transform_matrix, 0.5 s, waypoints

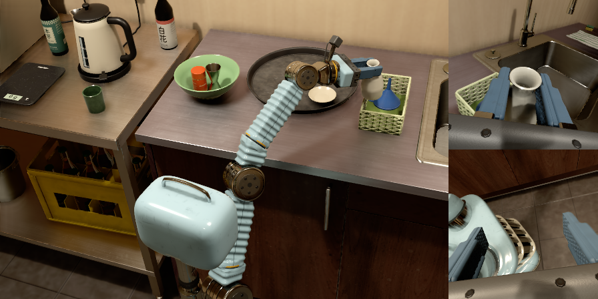R 287 -290 854, 28 71 -64, 87 -47 -14, 94. L 572 520 1163, 97 16 -16, 16 -99 -2, 34. Camera -8 -706 2053, 9 74 -66, 98 -18 -7
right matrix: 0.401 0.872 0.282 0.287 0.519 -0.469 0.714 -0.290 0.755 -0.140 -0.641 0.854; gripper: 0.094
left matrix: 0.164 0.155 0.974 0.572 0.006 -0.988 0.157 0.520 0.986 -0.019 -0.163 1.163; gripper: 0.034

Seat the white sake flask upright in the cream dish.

right matrix: 0.400 0.872 0.282 0.287 0.519 -0.470 0.714 -0.290 0.755 -0.139 -0.640 0.853
left matrix: 0.203 0.359 0.911 0.490 0.067 -0.933 0.353 0.603 0.977 -0.011 -0.213 1.157; gripper: 0.025
